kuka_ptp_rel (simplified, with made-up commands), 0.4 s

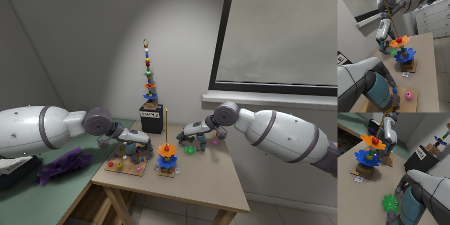R joints 106 44 -72 110 85 -62 -12, 690 -25 826, 1 0 -100, 28 96 0, 34, tips 24 21 139, 23 96 140, 9 55 93. L joints 119 73 -90 128 89 -49 6, 583 195 828, -11 -9 -99, -64 77 0, 13, tips 21 -34 153, 23 -82 155, 9 -54 93. Torso joints 295. Base. Head 10 30. Camera 263 15 1270, 85 15 -50, 17 -99 0

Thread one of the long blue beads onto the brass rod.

R: GRIP(34.4)
L: GRIP(4.9)
L: SET_thumb({thumb_x -0.1, thumb_y -5.6, thumb_z 0.0})
L: SET_index({index_x 1.0, index_y 6.3, index_z 0.1})
